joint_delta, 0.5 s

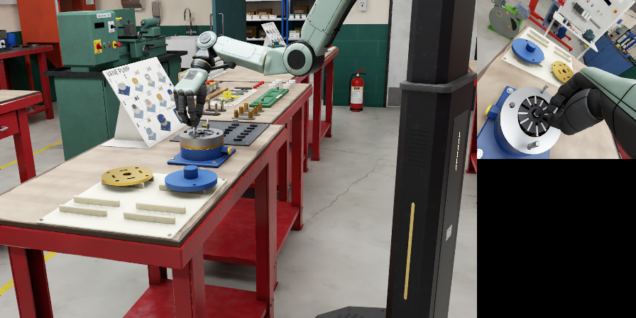R joints -4 22 79 40 -100 -84, 577 169 115, 0 5 -100, -10 99 5, 0, tips 20 45 149, 31 65 150, 8 63 150, -13 51 67. Torso joints 813. Base. Camera -507 1352 490, 58 -76 -30, -80 -60 -2

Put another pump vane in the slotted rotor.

R498515456499493447500t500509497i499496499m500496498r500500500 B500500500
